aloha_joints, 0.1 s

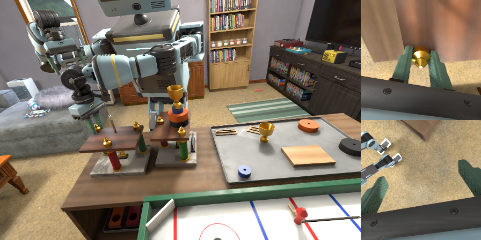R joints 98 61 -36 128 109 -111 8, 361 -266 1140, 12 23 -97, 88 -47 0, 110. L joints 111 -5 -89 56 87 -90 -35, 556 -64 951, 0 0 -100, 99 -11 0, 26. Torso joints 439. Base. Camera 1020 423 1301, -82 -25 -52, -23 97 -10
[1.932, -0.094, -1.553, 0.977, 1.523, -1.568, -0.615, 0.24, 1.715, 1.063, -0.634, 2.241, 1.909, -1.938, 0.138, 1.00, 0.439, 0.000, 0.000, 0.000]

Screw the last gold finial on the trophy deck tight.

[1.935, -0.094, -1.562, 0.977, 1.532, -1.561, -1.076, 0.22, 1.713, 1.063, -0.635, 2.241, 1.908, -1.937, 0.137, 1.00, 0.439, 0.000, 0.000, 0.000]
